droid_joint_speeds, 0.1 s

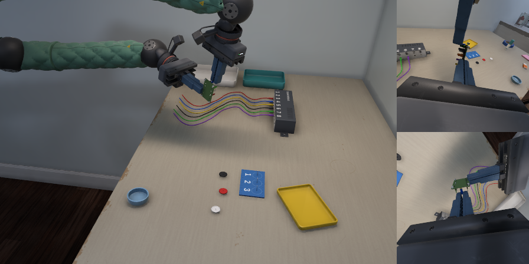R joints 109 -4 111 72 -107 -91 -61, 859 -619 187, 2 25 -97, 5 97 25, 3. L joints 71 -18 -67 47 -68 37 -57, 839 -577 147, -1 -97 -25, -100 1 0, 0. Torso joints 546. Camera 162 -1219 569, 62 59 -52, 69 -72 1

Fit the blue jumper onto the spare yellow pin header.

[0.00, 0.00, 0.00, 0.00, 0.00, 0.00, 0.00, 1.00, 0.00, 0.00, 0.00, 0.00, 0.00, 0.00, 0.00, 1.00, 0.000]
